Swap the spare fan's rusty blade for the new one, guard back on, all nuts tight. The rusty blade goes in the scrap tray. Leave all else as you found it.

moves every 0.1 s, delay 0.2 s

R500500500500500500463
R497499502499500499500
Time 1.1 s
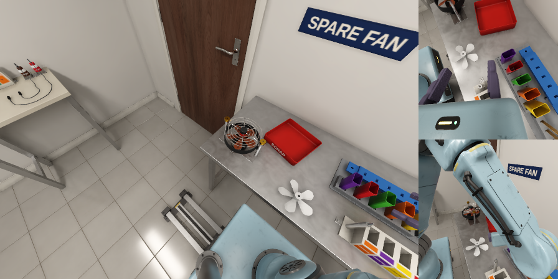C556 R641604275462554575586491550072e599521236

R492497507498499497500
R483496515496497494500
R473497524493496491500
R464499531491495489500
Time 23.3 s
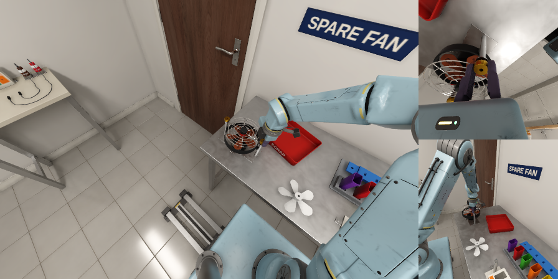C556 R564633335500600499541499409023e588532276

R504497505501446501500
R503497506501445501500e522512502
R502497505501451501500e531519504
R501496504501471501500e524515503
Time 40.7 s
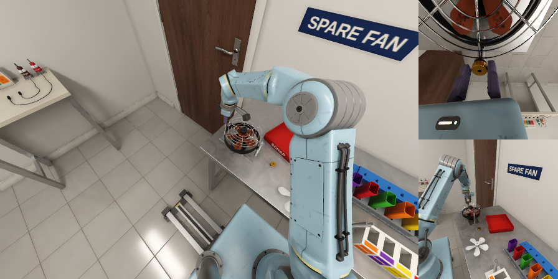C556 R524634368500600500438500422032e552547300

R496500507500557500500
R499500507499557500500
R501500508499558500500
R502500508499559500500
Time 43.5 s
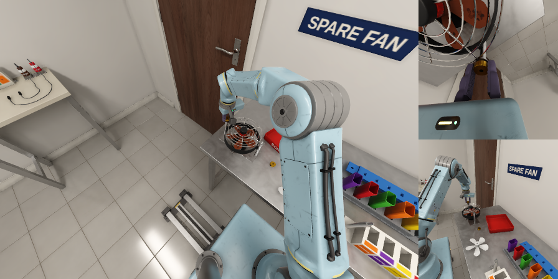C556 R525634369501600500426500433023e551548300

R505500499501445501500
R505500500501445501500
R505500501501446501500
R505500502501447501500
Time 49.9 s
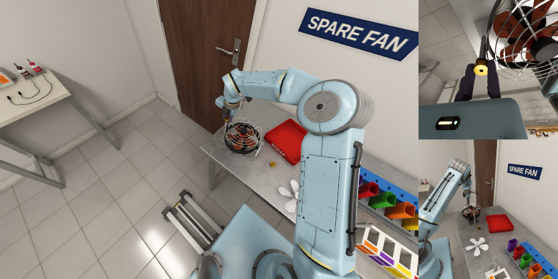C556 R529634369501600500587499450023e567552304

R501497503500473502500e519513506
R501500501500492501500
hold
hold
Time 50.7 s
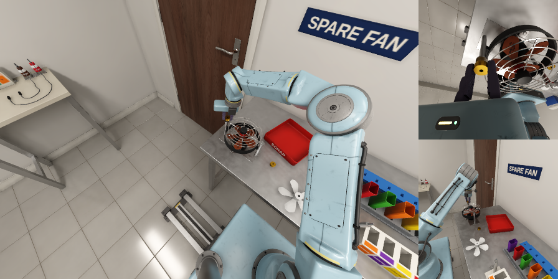C556 R530631370500600500600500492023e573556306

R516474502500506500500
R533478506500513500500
R545490508500515500500
R549504508500515500500
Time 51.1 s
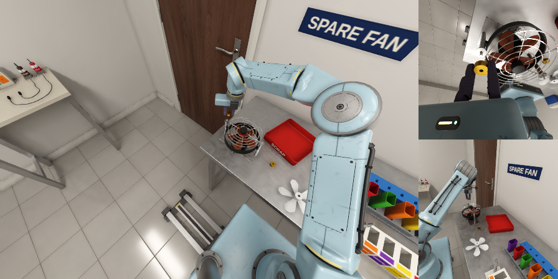C556 R535622371500600500599500486023e576552302

R551516509500516500500
R549526508500517500500
R543533507500516500500e524517505
R539539506500516500500e522520507
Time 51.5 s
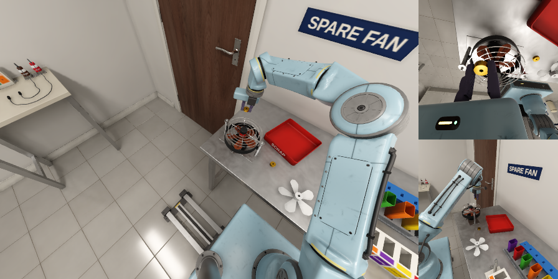C556 R556625375500600500593500463023e585554301

R532544506500516500500e518523509
R525547504500515499500
R519548503500514499500
R513544502500512500500
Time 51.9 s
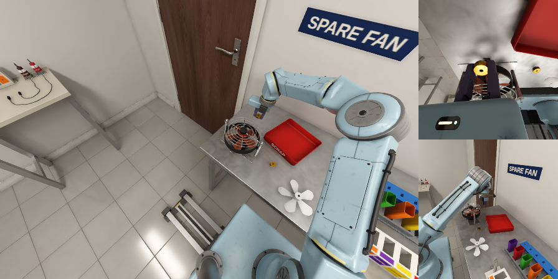C556 R573646377500600500579500439023e593564305

R506535501500508500500
R503525500500505500500
R500514500
R500507500
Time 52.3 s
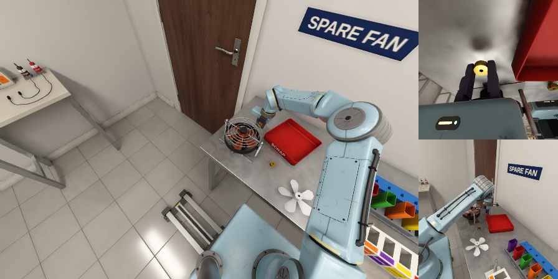C556 R576661378500600499571499429023e595572309

hold
R500502500500500500500
hold
hold
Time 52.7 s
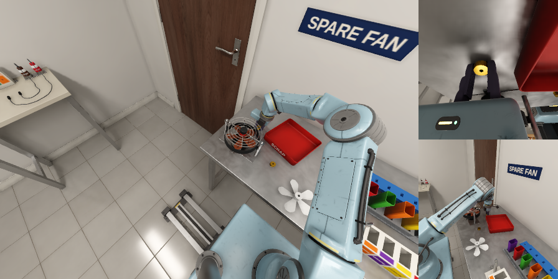C556 R576663378500600500570500429023e595573309

R500502500500500500512
hold
R500502500
hold
hold
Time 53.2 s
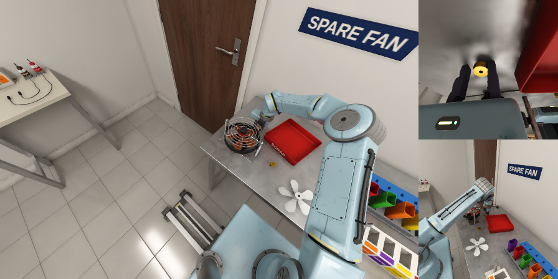C556 R576663378500600500570500428035e595573309

hold
R501497499
R502493498
R502484498
R500475498501500499507
R497464497507498495500
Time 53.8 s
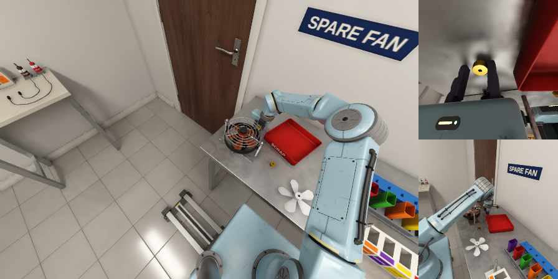C556 R577661377500600500570500429035e596570308

R493455495514495490500
R488451490518494488500e483448469
R484454486518495487500e477449467
R479460480517495486500
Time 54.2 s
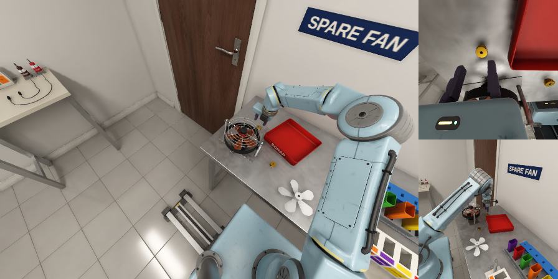C556 R574641375512598519574504433042e591552298

R473464475518495485500
R469472472518495485500
R466480470517495485500e456472472
R468491471514496486500
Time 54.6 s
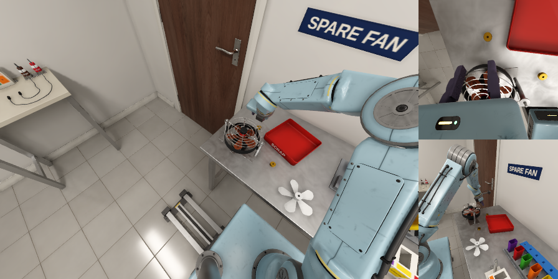C556 R565627366527586542580504440042e573532283

R473498476513497488500
R482502484510498492500
R489504490506499495500
R496503496
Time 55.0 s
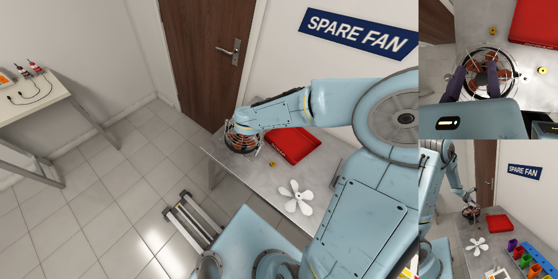C556 R551624355539569561584501446042e560528278

hold
hold
hold
hold
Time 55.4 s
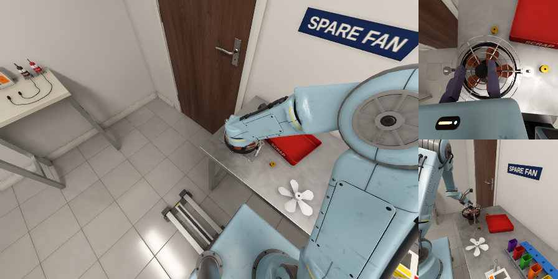C556 R550625353541566563584500446042e559528278

R499506500
R498511499
R499516499500500499500
R499518500
R498515501
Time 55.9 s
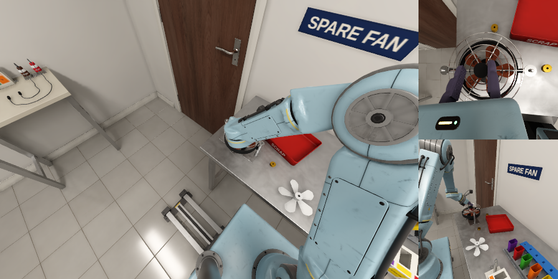C556 R549630353541566563584500446042e558530281

R498509501
hold
R499501501
R500500500500500500460
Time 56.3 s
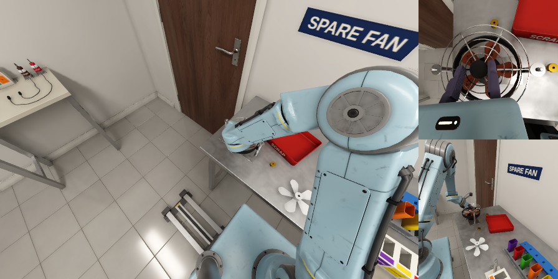C556 R548633353541566563584500446042e557533285

R500500500500500500460
R500500500500500500460
hold
hold
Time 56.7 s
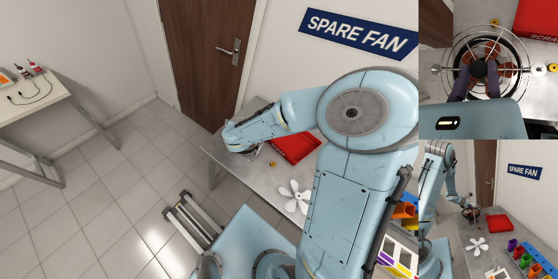C556 R548633353541566563584500446031e557533285

hold
hold
hold
R500497500
R500494500
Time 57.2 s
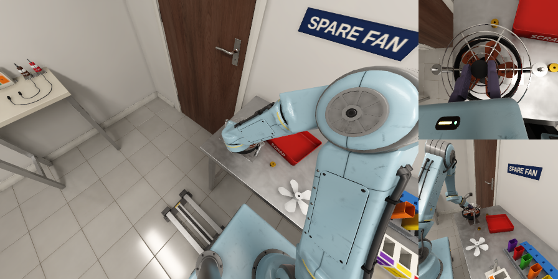C556 R548633353541566563584500446030e557533285

R500486500
R500481500
R500480500
R503484505500501500500
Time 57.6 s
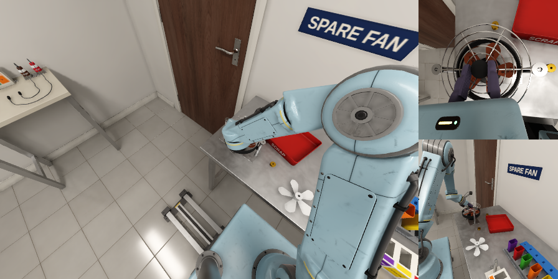C556 R548628353541566563584500446030e558530281

R518495529500504500500
R534507552500508500500
R537517557500509500500
R531520549501507500500
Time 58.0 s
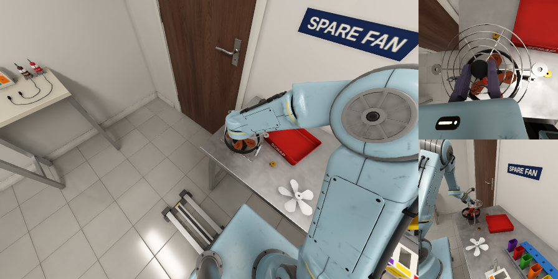C556 R556626365545566560580499440030e560533285

R528522544501506500500e512533534
R528525543501507500500e512536533
R526526541501506500500
R525527541500506500500
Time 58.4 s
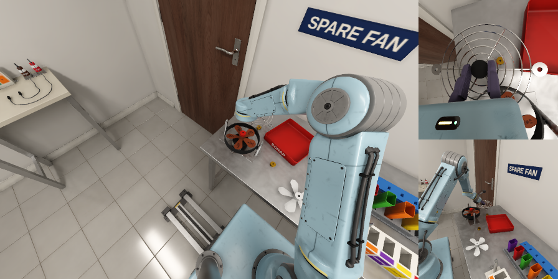C556 R570636387552566554572500431030e565547300

R526530541500507500500
R525532539501507500500
R521533534501505500500
R516531527500504500500
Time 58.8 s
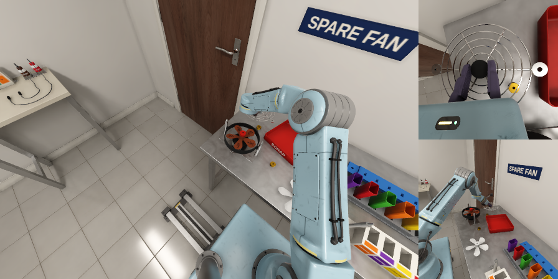C556 R580648403557566549565500424030e567566313

R510527518500503500500
R506521510501502500500
R502513503
R500507501500500500500
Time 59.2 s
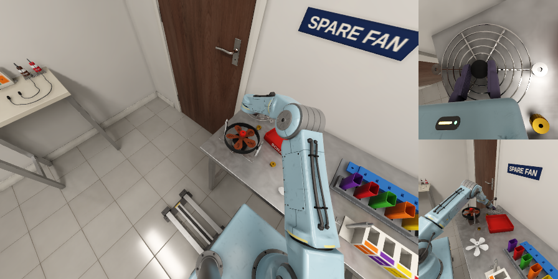C556 R586660411560565547561500421030e567581320

hold
R499502500
hold
hold
R499502500500500500512
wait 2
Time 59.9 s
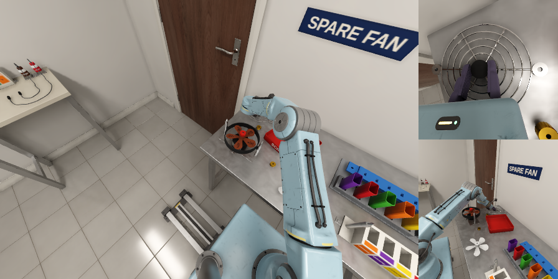C556 R586661411560565547562500421030e567583320

hold
hold
R500501500
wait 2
R501498498
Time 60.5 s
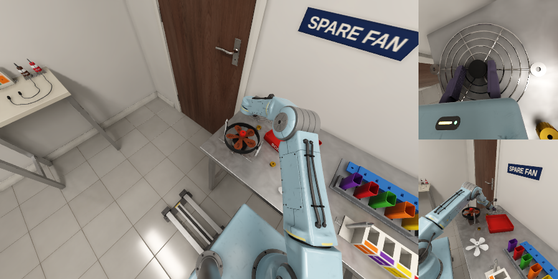C556 R586661411560565547562500421042e567583320

R502494497
R502485498
R500479499501502503495e506486495
R493478492509514513500e509481492
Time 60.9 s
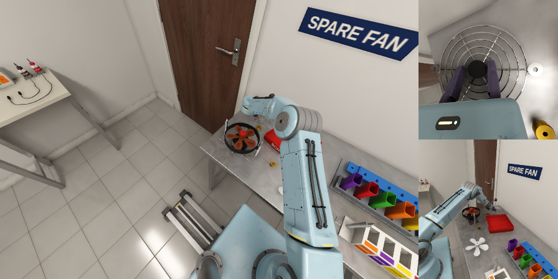C556 R586657410560565546561500421042e567580319

R488481484517527523500
R482484479520533527500
R482488479518533526500
R480489479517534526500
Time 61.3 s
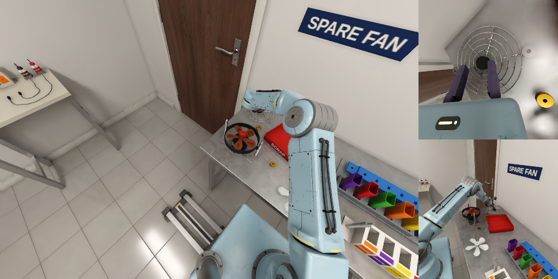C556 R580649403553574541521536409037e571571315

R480490480516535524500
R480490480515537524500e505486491
R480491481515538523500e506487491
R481490482513538522500e504488492
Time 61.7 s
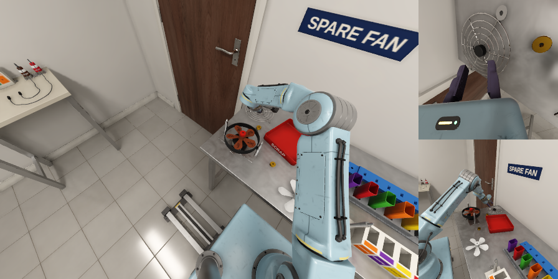C556 R572645396545582535465553423037e573563311

R480490482512538521500e503488492
R481489482511539520500
R481489482510541520500
R483489482509542519500
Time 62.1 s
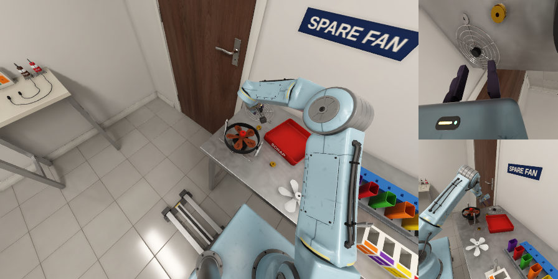C556 R564641388536589528416545468037e574557307

R485490483508542518500
R486490483507542517500
R487491483505542516500e504491492
R487490483504543515500e505492492
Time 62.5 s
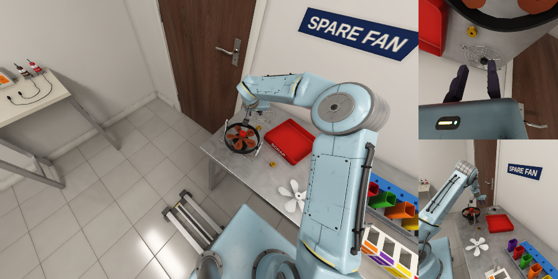C556 R557636380526594520407519532037e574552303

R488491481503544515500
R489493480502543513500
R490494480501544513500
R490495479499544512500
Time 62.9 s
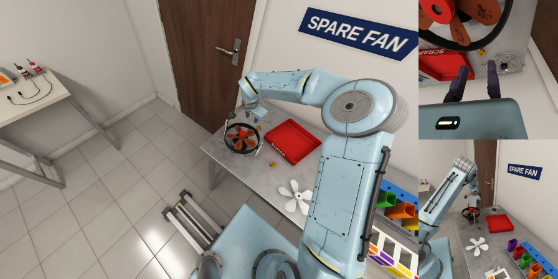C556 R552632372516598512445499583037e575547299

R491497478498544511500e502491491
R492501479497541509500e502492492
R494504482496536507500e501494494
R496504487497526505500e500496496
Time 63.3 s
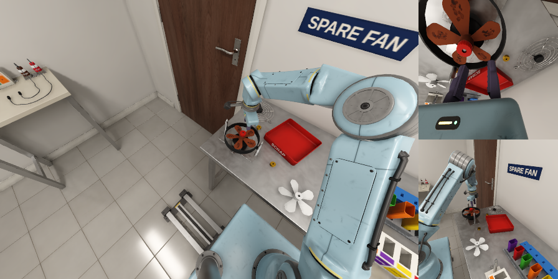C556 R547631362505600504507496600037e575543294

R497504492498517503500e501498498
R499502497499508501500
hold
hold
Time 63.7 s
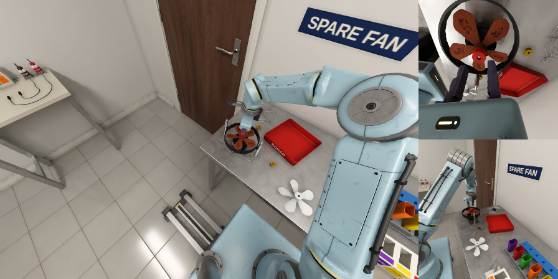C556 R546633358500600500535500594037e575542293

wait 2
R500505500
R499510499
R499515499
R499517499
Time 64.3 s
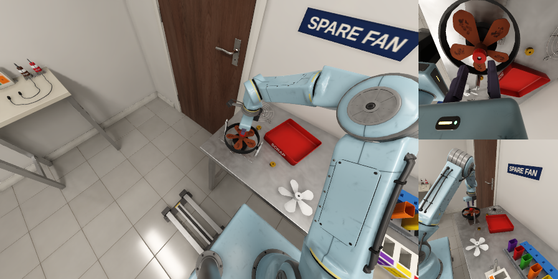C556 R546634358500600500535500594037e575543294

R500513499
R499508498
R499503498
hold
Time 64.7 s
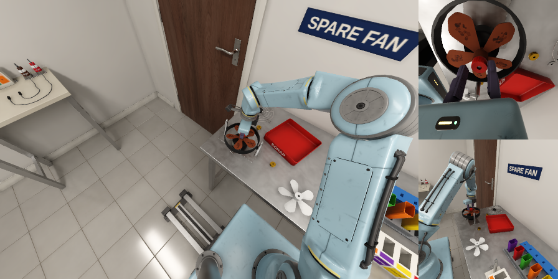C556 R546640358500600500535500594037e575544296

hold
R500500500500500500463
hold
hold
